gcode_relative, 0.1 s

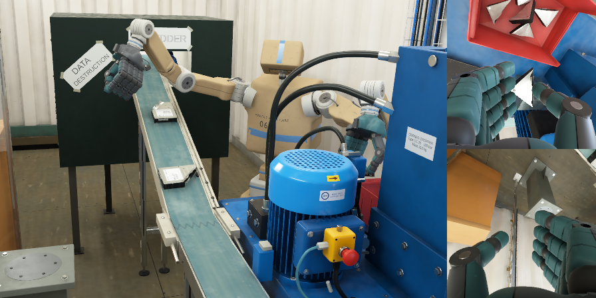R 797 -415 399, 52 -12 -84, 25 97 2, 45, tips 0 -38 181, 43 33 184, 14 33 184, -14 33 184, -43 33 184. L 640 529 213, 38 8 -92, 38 90 23, 29, tips 0 33 180, 43 -22 184, 14 -22 184, -14 -22 184, -43 -22 184. Camera 2260 835 742, -85 -44 -29, -47 88 3

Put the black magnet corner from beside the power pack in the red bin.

T1 G91 G1 X0.0 Y0.0 Z0.0 A0.0 B0.0 C0.0 S44.9
T2 G91 G1 X-9.9 Y20.8 Z-3.8 A2.1 B2.2 C-2.6 S14.1
